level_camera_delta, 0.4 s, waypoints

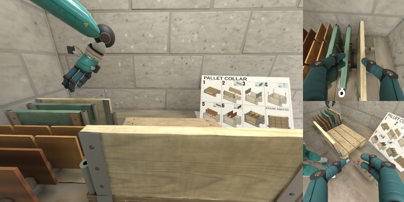R 446 -14 93, -57 64 51, 67 0 74, 34, tips 0 -26 146, 12 25 147, -12 25 147. L -319 90 423, -65 76 1, 2 1 100, 38, tips 0 28 145, 12 -27 147, -12 -27 147. Base. Head 31 21. Camera 1077, 0 35 94, 100 0 0

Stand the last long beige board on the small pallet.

R500500500500500500499t500500500i500500500m500500500 L448540540500501502499t500500500i500500500m500500500
